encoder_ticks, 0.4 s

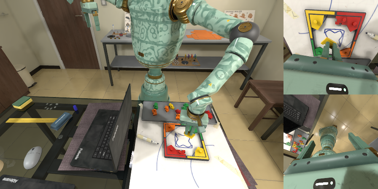R joints 121 39 -98 114 -103 110 -141, 386 -144 1207, 0 0 -100, 0 -100 0, 110. L joints 43 81 -80 88 99 -57 57, 314 545 834, 0 0 -100, 56 -83 0, 11. Torso joints 408. Base. Camera 734 708 1390, -49 -60 -63, -76 65 -3
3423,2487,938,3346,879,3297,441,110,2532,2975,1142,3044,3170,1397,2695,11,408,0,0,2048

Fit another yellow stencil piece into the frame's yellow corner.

3423,2487,938,3347,879,3297,441,110,2553,2838,1171,2757,3272,1357,2861,7,408,0,0,2048
